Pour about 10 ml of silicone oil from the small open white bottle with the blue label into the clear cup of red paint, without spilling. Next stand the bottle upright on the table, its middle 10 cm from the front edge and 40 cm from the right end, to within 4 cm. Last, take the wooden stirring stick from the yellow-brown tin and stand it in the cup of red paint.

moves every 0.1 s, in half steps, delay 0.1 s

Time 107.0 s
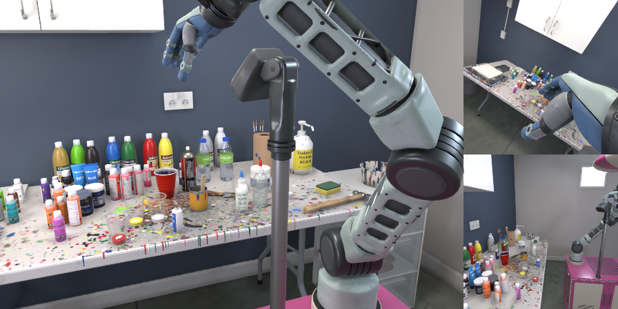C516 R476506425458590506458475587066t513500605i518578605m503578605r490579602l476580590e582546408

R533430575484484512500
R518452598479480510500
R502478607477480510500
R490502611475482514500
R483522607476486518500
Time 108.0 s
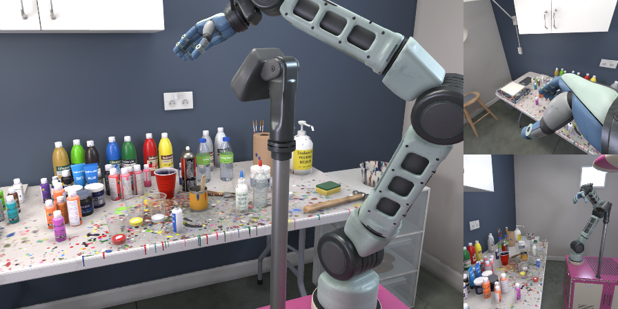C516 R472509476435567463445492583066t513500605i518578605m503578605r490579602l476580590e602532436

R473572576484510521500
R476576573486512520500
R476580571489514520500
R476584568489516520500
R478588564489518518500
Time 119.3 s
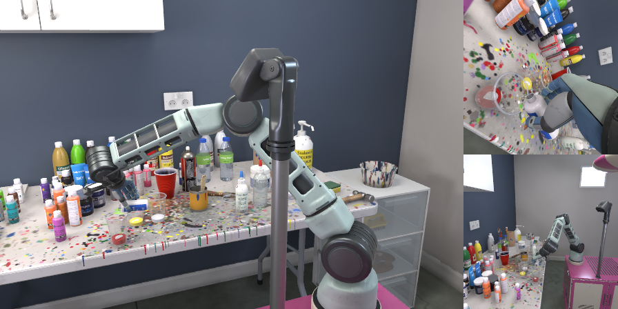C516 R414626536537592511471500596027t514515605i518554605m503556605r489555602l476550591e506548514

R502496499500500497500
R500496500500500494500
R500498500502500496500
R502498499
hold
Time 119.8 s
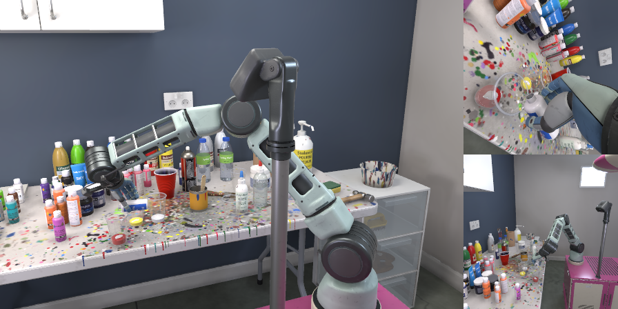C516 R414626536539591512471500596027t514515605i518554605m503556605r489555602l476550591e505549514

hold
hold
hold
R502496499500500497500
R502496499502500496500
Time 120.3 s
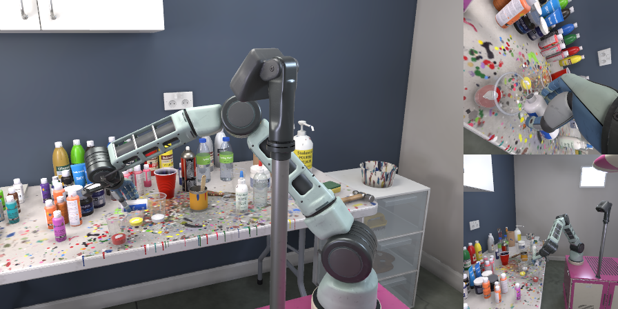C516 R414625536540591512471500596027t514515605i518554605m503556605r489555602l476550591e505549514

R502496499502500496500
hold
hold
hold
hold
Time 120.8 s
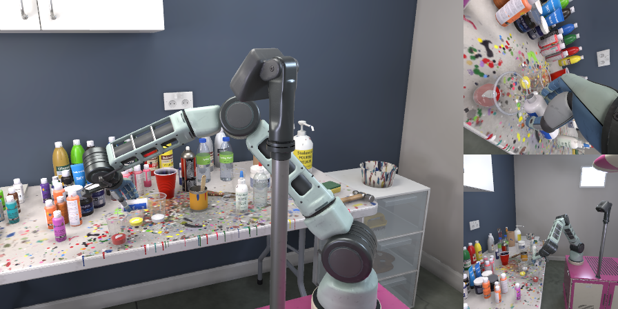C516 R414625536542590512471500596027t514515605i518554605m503556605r489555602l476550591e504550513

hold
hold
hold
hold
hold
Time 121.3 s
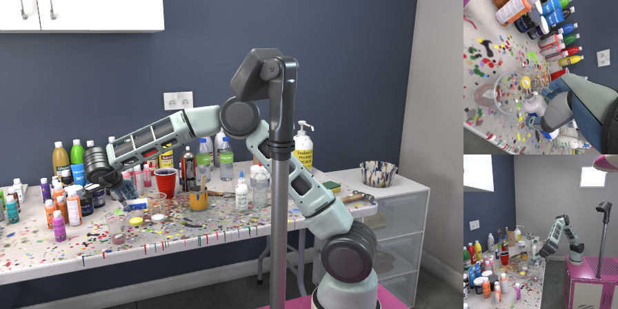C516 R414625536542590512471500596027t514515605i518554605m503556605r489555602l476550591e504550513

hold
R502498499
hold
hold
R502496499500500503500
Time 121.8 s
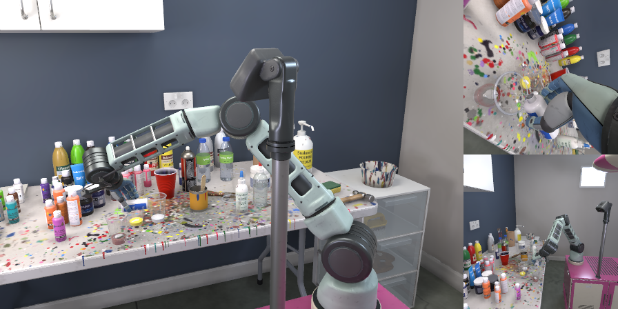C516 R414625536542590512471500596027t514515605i518554605m503556605r489555602l476550591e504550513

R503496497498500507500
R504496499496500511500
R506496500496500517500
R506496500495500522500
R507492499494500529500
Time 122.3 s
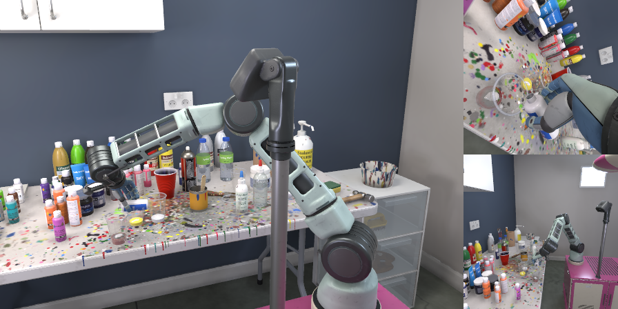C516 R414626536532594510471500596027t514516605i518554605m503556605r489555602l476550591e509546514

R508488501490500535500
R508482501490500538500
R510478502492500536500
R511476501492500533500
R516476500492500531500
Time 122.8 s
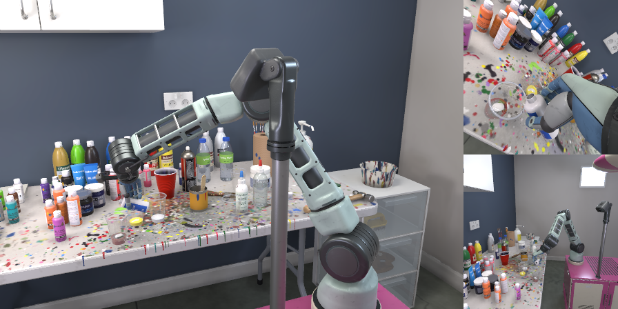C516 R415622537500600502471499596027t514516605i518554605m503556605r489555602l476550591e524536514

R525476502497498524500
R542474509500496516500
R567468514505494512500
R589462518509492511500
R600462522509490511500
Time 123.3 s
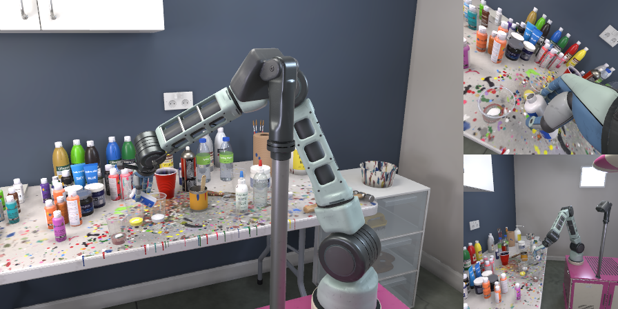C516 R426615539482598501468493595027t514516605i518554605m503556605r489555602l476550591e544526506

R604468526508492512500
R604472529508494512500
R604478532506494513500
R605484536505494515500
R605488539502496514500
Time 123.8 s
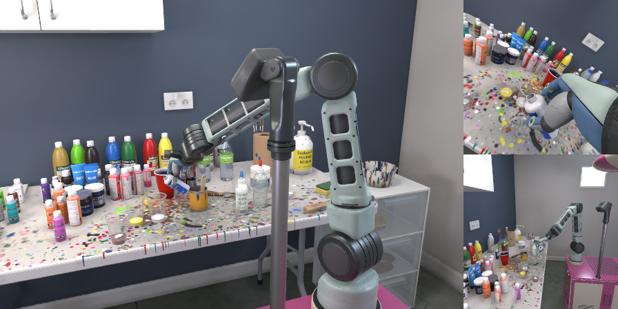C516 R457608549468595506463482591027t514516605i518554605m503556605r489555602l476550591e568519486

R603492541499498514500
R603496543496498517500
R604498545496498520500
R602500545494498521500
R602500545493500522500e518502474
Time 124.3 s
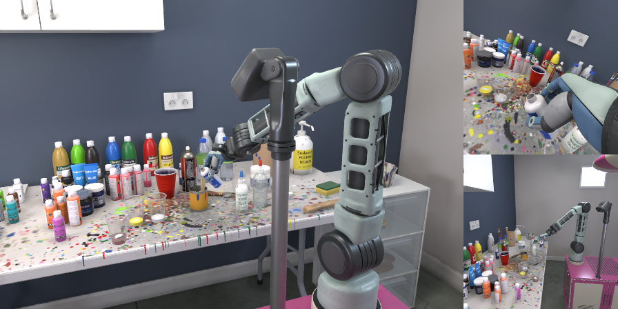C516 R484607561452588502464479591027t514516605i518554605m503556605r489555602l476550591e580519472

R604502545490502525500e508502482
R604502545489502528500
R602502545489502528500
R603502546489502530500
R602504545488502532500
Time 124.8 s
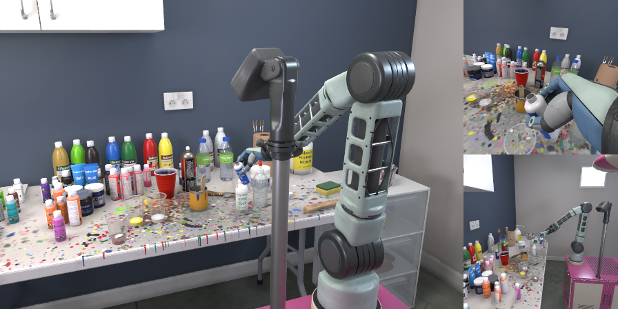C516 R512607574431572494472481594027t514516605i518554605m503556605r489555602l476550591e581519473

R600510546486502530500
R596520547485502529500
R590538549482500528500
R577554550479498528500
R562572547478496524500
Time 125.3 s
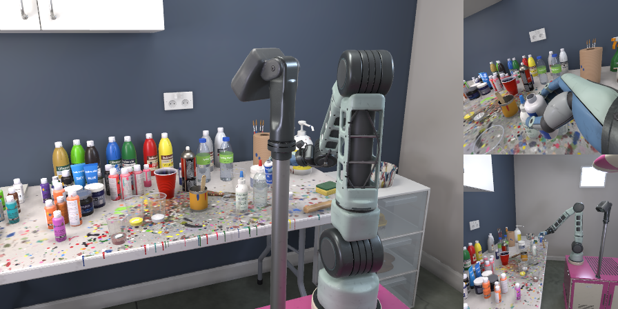C516 R537615588414548485477489597027t514516605i518554605m503556605r489555602l476550591e577520501

R544580542482494518500
R529586533489496512500
R518584524
R508566512
R503542503
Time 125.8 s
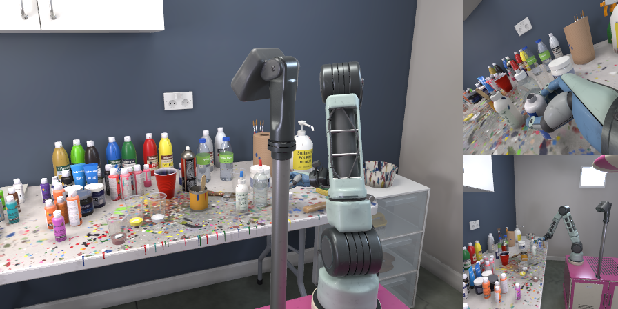C516 R544636596410538479475496597027t514516605i518554605m503556605r489555602l476550591e575531534

R502520499
hold
hold
hold
hold
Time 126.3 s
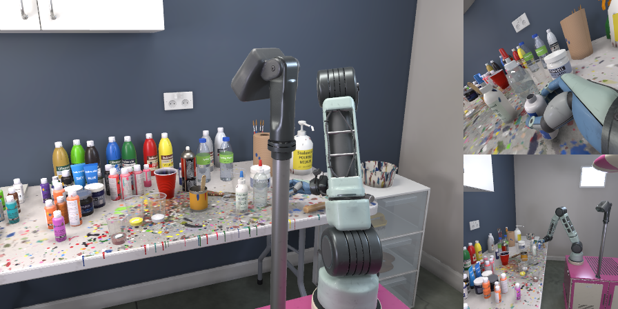C516 R545639596410538479475496597027t514516605i518554605m503556605r489555602l476550591e575532537

R497498497
hold
R497496497
hold
hold
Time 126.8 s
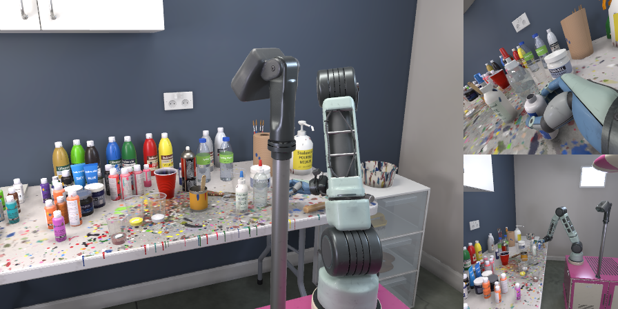C516 R544639596410538479475496597027t514516605i518554605m503556605r489555602l476550591e575532537

hold
R499500498502500499500
R496504495505500496500
R498506494506500495500
R499508496
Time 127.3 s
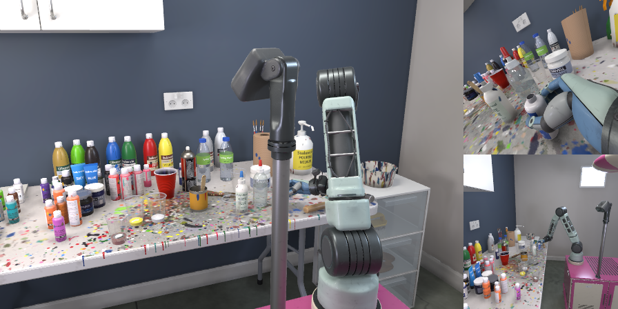C516 R544640595411540479475494597027t514516605i518554605m503556605r489555602l476550591e575532537

R499508498
R499508498
R500496497
hold
hold
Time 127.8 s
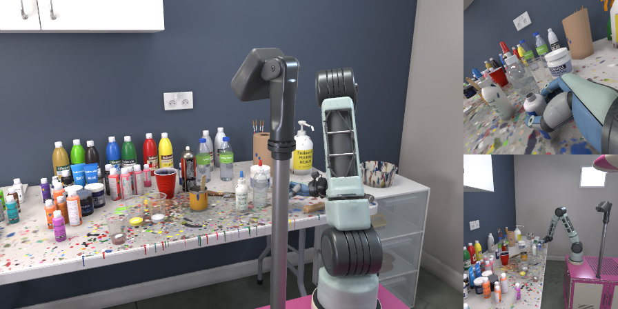C516 R544641595411541480475494597027t515516605i518554606m503556605r489555602l476550591e575533538

hold
hold
hold
Rt498514498i499493498m500495499
R499496498t499505500i500498500m500498500r500499500
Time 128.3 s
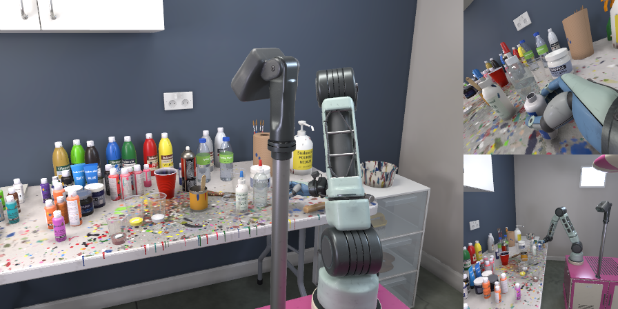C516 R544641595411541480475494597027t515516605i518554606m503556606r489555602l476550591e575533538

Rt500499500i500501500m500501500r500501500l500501500
R500494500t500498500i500502500m500502500r500502500l500503500
R502476499t500497500i500503500m500504500r500504500l500504500
R499452496t500497500i500504500m500504500r500505500l500505500
R498426491t500491499i500514499m500513499r500513500l500516501
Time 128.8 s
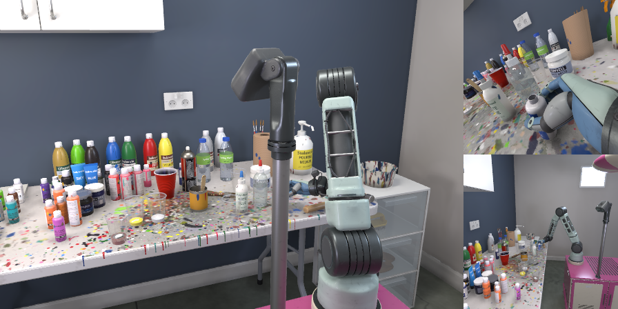C516 R544636595411541480475494597035t514512605i518558606m503560606r489559602l476554591e575530533

R496410483502498499500t499490499i500517499m501514499r500517500l499520501
R488404468506494495500t499494500i500513500m501512500r500512500
R475406456509492489500i500506500r500506500l502507499
R451420455511490488500t499500500m500502500l502504499
R428434462512488487500l501503499
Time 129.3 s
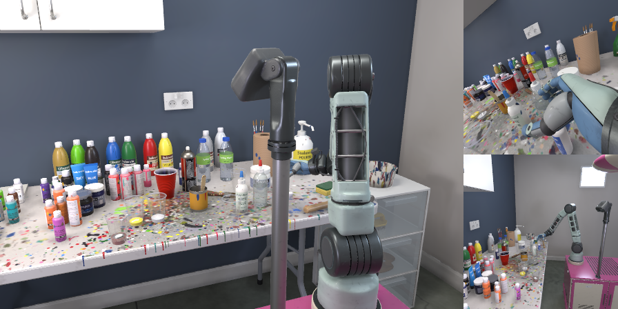C516 R538613587415548477469490595059t513504605i518575605m504575606r489574603l477574592e577520502

R408452473514486485500
R401468482515488484500
R396476486514488485500
R392476487514486485500
R394480491513488484500
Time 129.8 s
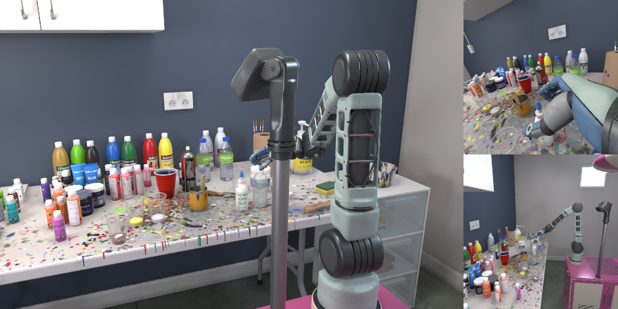C516 R511604582426563474455483588059t513504604i518575605m503575605r489574603l477577591e576519490

R394484496513488484500
R396496510514488485500
R403512528514488485500
R420524542514488485500
R437532549512488487500
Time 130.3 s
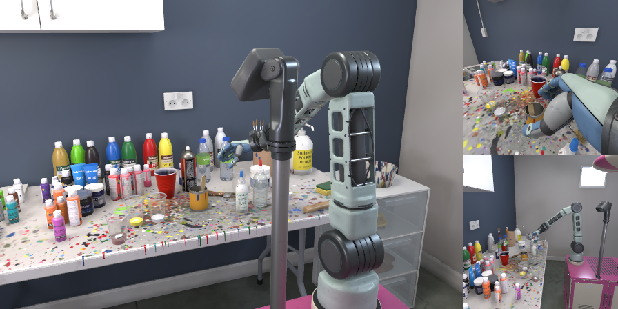C516 R486605586439575475444481580059t513504604i518575605m503575605r489574603l477577591e569521501

R458530544509492489500
R475520529506496495500
R489510515503498497500
hold
hold
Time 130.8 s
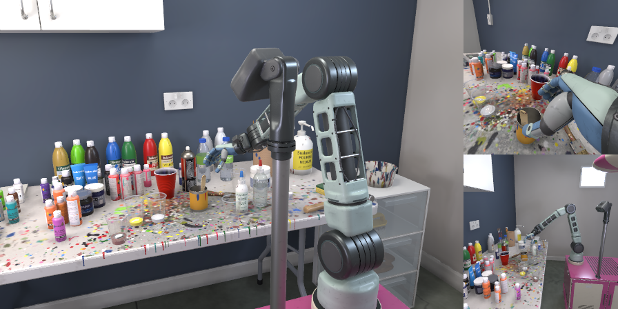C516 R478612594445580476438480576059t513504604i518575605m503575605r489574603l477577591e563523511

hold
hold
hold
R504498499
hold
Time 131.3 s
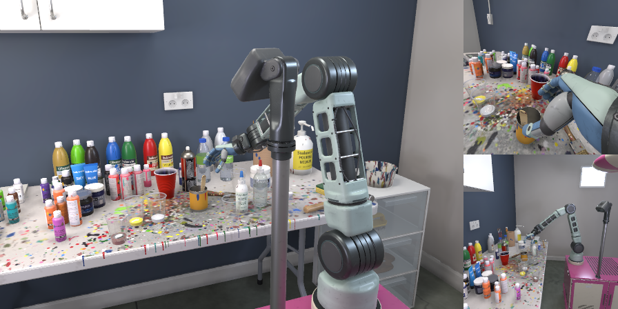C516 R479611594445580476438480576059t513504604i518575605m503575605r489574603l477577591e563523510

hold
hold
R490512495503498500500t500506500i500495500m500495500r500496499l500495501
R479526491503496500500
R475534490500496500500i500495500m500495500r500495500l500495500
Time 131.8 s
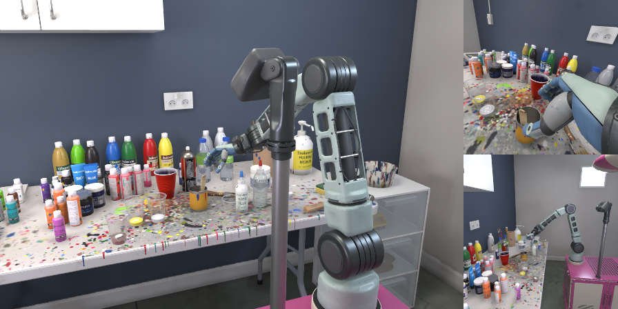C516 R476615594446580476437479574051t513508604i518571605m503571605r489571602l477572592e562524512

R475536490500496500500t500505500i500495500m500495500r500495500l500497500
R478534490t500505500i500495500m500495500r500495500l500497500
R482524492501498502500i500495500m500495500r500495500l500496500
R489510493t500504500i500495500m500495500r500495500
Rt500504500i500495500m500495500r500495500l500497500
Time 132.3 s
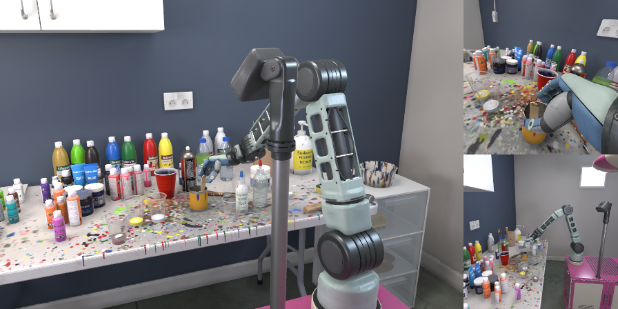C516 R472622592446580475435479573039t513513604i518564605m503564605r489565602l477567592e558526517

Rt500504500i500495500m500495500r500495500l500496500
Rt500504500i500495500m500495500r500495500
Rt499504500i500495500m500495500r500495500l500496500
Rt499504500i500495500m500495500r500495500l500496500
Rt500504500i500495500m500495500r500495500l500496500
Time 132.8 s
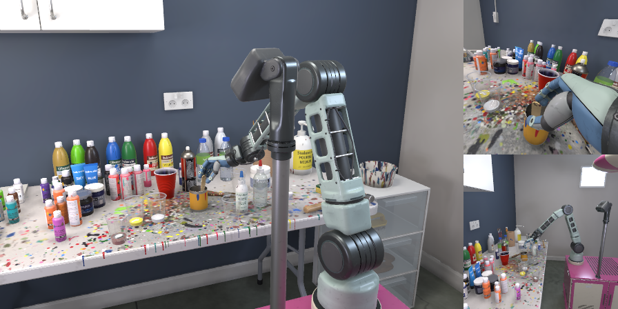C516 R471622592446580475435479573024t512520604i518556605m504556605r489556602l477561592e558526517

Rt500504500i500495500m500495500r500495500l500495500
Rt500505500i500495500m500495500r500495500l500495500
Rt500505500i500495500m500495500r500495500l500495500
Rt500505500i500495500m500494500r500495500l500494500
Rt500505500i500494500m500494500r500495500l500494500
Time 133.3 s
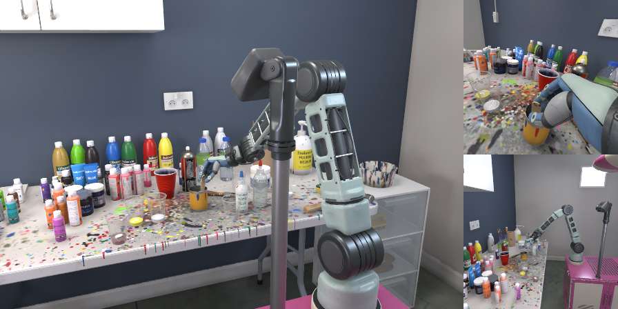C516 R471622592446580475435479573011t513526605i518549606m504549606r489549602l477554592e558526517

Rt500505500i500494500m500494500r500495500l500494500
Rt500505500i500495500r500495500l500494500
Rt500505500l500495500
Rt500502499i500497499m500499499r500495500l501493500
Rt500506497i499495498m500497498
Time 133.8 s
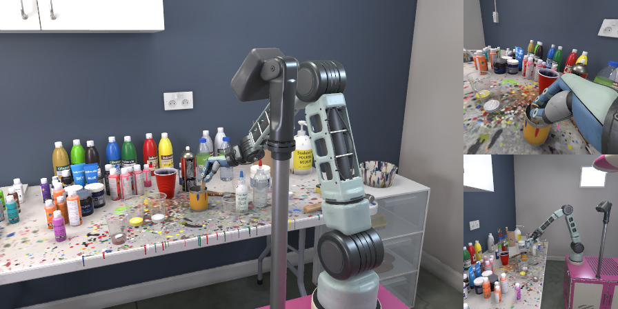C516 R471622592446580475435479573000t513531605i518543606m503543606r489541602l476544592e558526517

Rt501511496i499493498m500496498l501496499
Rt501512496r501498500
hold
R502494499t501512496i499494498m501496498
R502476499
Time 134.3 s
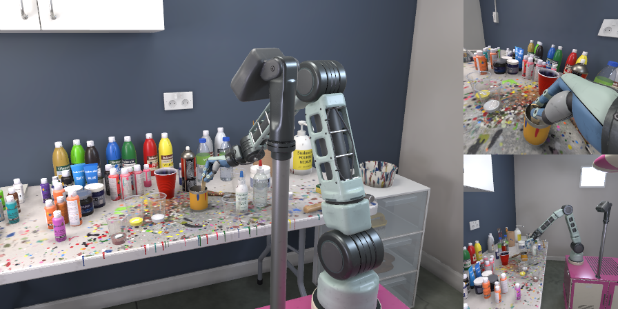C516 R471622592446580475435479573000t512532604i517541605m503542605r490538602l477540591e558526517

R500454497
R500428497
R499412496
R496406493500498500500
R491412487500496500500
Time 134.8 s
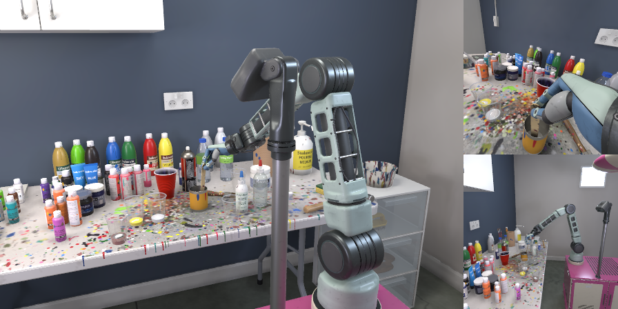C516 R471606591446580475435479573000t512532604i517542605m504542605r490538602l477540591e563522508

R475436468500490500500
R458462451501486502500
R441480437501480502500
R432492427500476503500
R429500424500476503500
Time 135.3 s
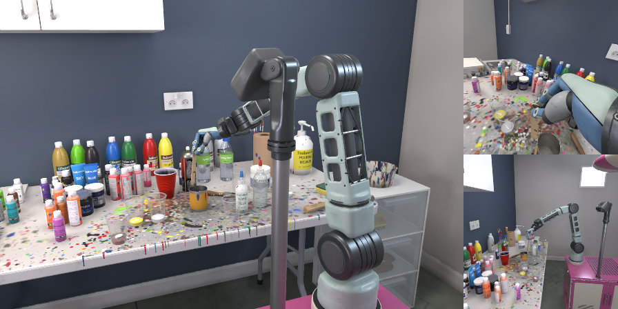C516 R458593577450580467424478562000t512532604i517542605m504542605r490538602l477540591e563522504

R429500424503476503500
R429498424503476503500
R429498424501476502500
R428498422500476503500
R428498422500476503500
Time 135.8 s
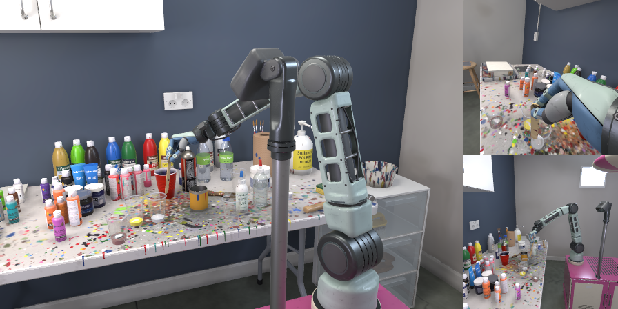C516 R441594558456579458414476545000t512532604i517542605m504542605r490538602l477540591e557523506

R428498422503474503500
R431498422503474503500
R435498427500478503500
R440498436501480502500
R454498450501484502500
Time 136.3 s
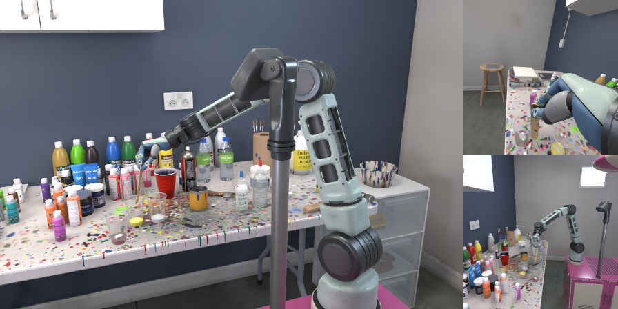C516 R421594536466579449406473522000t512532604i517542605m504542605r490538602l477540591e547526510

R471496467500490503500
R486496480
R496498493500498500500
hold
hold
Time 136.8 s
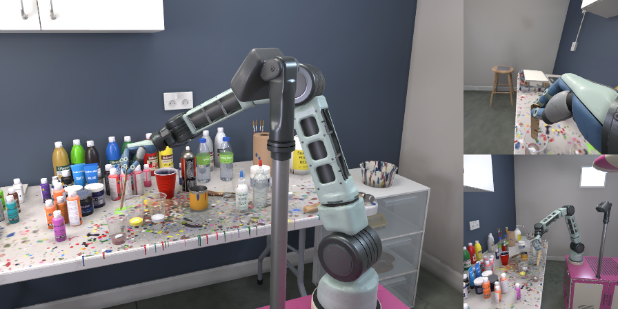C516 R416594531468579448405472517000t512532604i517542605m504542605r490538602l477540591e544527511

R503520503498504504500
R502546509495508507500e491506511
R499572508495510507500
R496586501497508508500
R497582500t502512496i500495498m500495497
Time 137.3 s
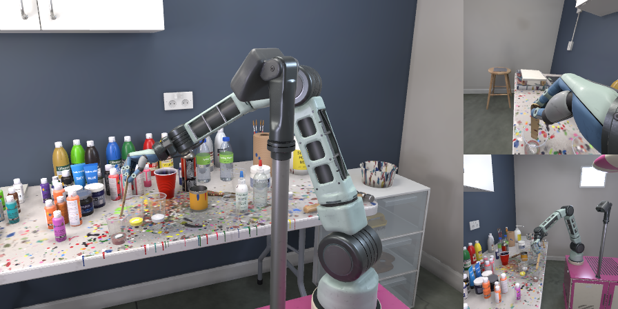C516 R416605533461576447408469523000t512532604i517542605m504542605r490538602l477540591e541530516

R497568500498502501500
R499548498
R500534500
R500516500
hold
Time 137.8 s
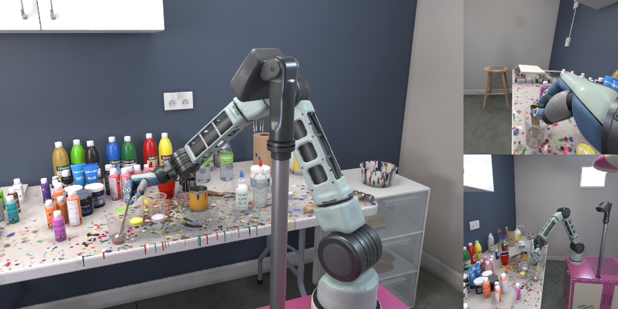C516 R415621533459574447409468525000t512532604i517541605m504542605r490538602l477540591e536533522

hold
hold
Rt501507498i500497499m500497499
R502500499t500501500i500499500m500499500
Rt500499500i500501501m500501500r500501500l500501500
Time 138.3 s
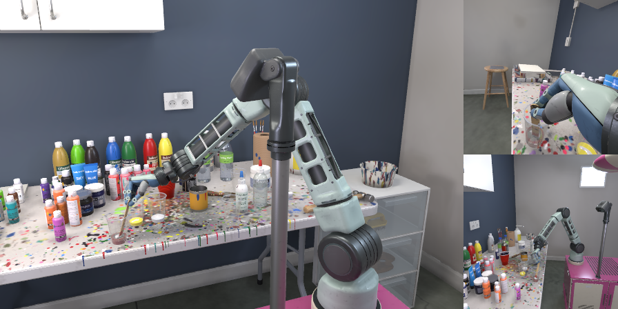C516 R415621533459575447409468525000t512531605i517541605m504542606r490538602l477540591e536533522

Rt500498500i500503501m500503500r500503500l500503500
Rt500497500i500504501m500504500r500505500l499504500
R502496499t500494500i500509501m500508500r500509500l499507500
R507482505t500487500i500517500m500515500r500518500l500518501
R516466513t501486499i500520500r500522501l500518501
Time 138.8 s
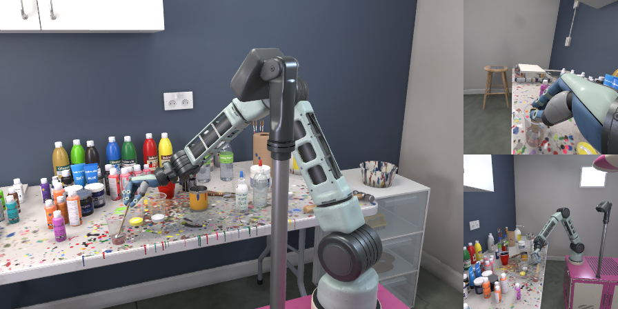C516 R415621533460575447409468525010t512525605i517546606m504549605r490545602l476546591e536533521

R528452523t501492500i500514499m500512500r500515500
R539444530i500507499r500507499l501508499
R556448534m499504500r500502499
R568456536
R570464532
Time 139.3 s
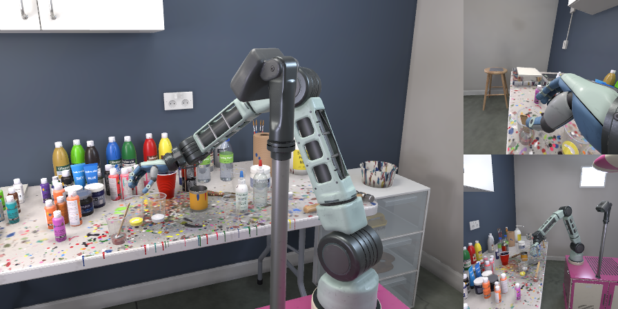C516 R426608541459575447409468525036t513515605i517563606m504564606r490564602l477565592e547528516

R562472526
R548480519
R533486511
R517492504
R506496500
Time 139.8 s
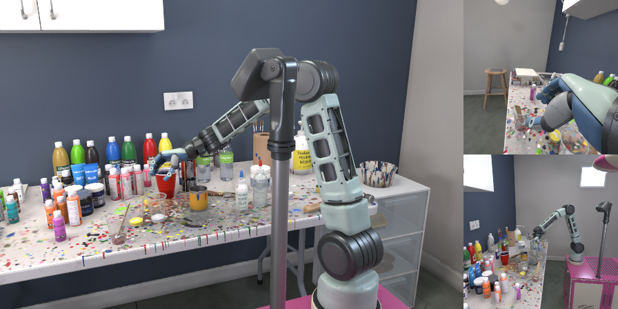C516 R439603547459574447409468525036t513515605i517563606m503564606r490564602l477565591e553525512

hold
hold
hold
hold
hold
